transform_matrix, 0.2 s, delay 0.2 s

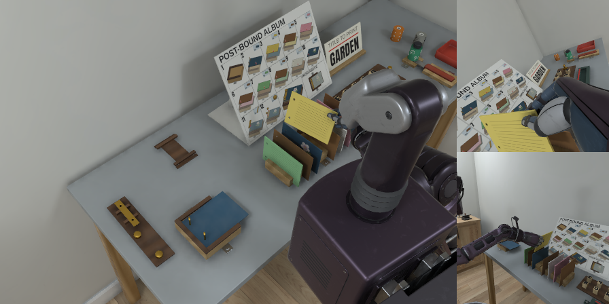R 438 -331 1019, 88 31 -37, 32 -95 -4, 0, tips 14 34 104, 16 45 106, 4 43 103, -10 40 102, -24 41 92. Base. Camera -155 359 1895, 55 -34 -77, -53 -85 0
matrix: 0.361 0.315 0.878 0.438 0.078 -0.948 0.309 -0.331 0.929 -0.043 -0.367 1.019; gripper: 0.000; thumb: 0.014 0.034 0.104; index: 0.016 0.045 0.106; middle: 0.004 0.043 0.103; ring: -0.010 0.040 0.102; little: -0.024 0.041 0.092
base: 0.000 0.000 0.000

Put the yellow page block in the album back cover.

matrix: 0.390 0.564 0.728 0.454 0.113 -0.814 0.570 -0.306 0.914 -0.140 -0.381 1.042; thumb: 0.017 0.061 0.088; index: 0.016 0.026 0.097; middle: 0.003 0.038 0.101; ring: -0.010 0.038 0.101; little: -0.023 0.042 0.092
